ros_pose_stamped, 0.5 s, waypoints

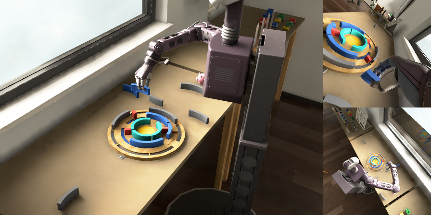R 436 -146 914, 0 0 -100, 41 91 0, 10, tips 12 27 104, 20 48 105, 5 50 105, -9 34 53, -16 30 49. Base. Camera -62 1299 1847, 22 -79 -56, -96 -29 3
pose: {position: {x: 0.4362, y: -0.1464, z: 0.9141}, orientation: {x: -0.210, y: -0.978, z: 0.000, w: 0.001}}
gripper: {position: 0.0096}
thumb: {thumb_x: 0.0125, thumb_y: 0.0268, thumb_z: 0.1043}
index: {index_x: 0.0203, index_y: 0.0482, index_z: 0.1052}
middle: {middle_x: 0.0051, middle_y: 0.0496, middle_z: 0.1047}
ring: {ring_x: -0.0087, ring_y: 0.0339, ring_z: 0.0526}
little: {little_x: -0.0164, little_y: 0.0303, little_z: 0.0490}
base: {forward: 0.0000, left: 0.0000, turn_left: 0.000}

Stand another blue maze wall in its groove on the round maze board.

pose: {position: {x: 0.4262, y: -0.0727, z: 0.9050}, orientation: {x: 0.093, y: -0.996, z: -0.001, w: 0.002}}
gripper: {position: 0.0000}
thumb: {thumb_x: 0.0144, thumb_y: 0.0409, thumb_z: 0.0995}
index: {index_x: 0.0186, index_y: 0.0402, index_z: 0.1022}
middle: {middle_x: 0.0044, middle_y: 0.0446, middle_z: 0.1027}
ring: {ring_x: -0.0088, ring_y: 0.0341, ring_z: 0.0523}
little: {little_x: -0.0157, little_y: 0.0303, little_z: 0.0493}
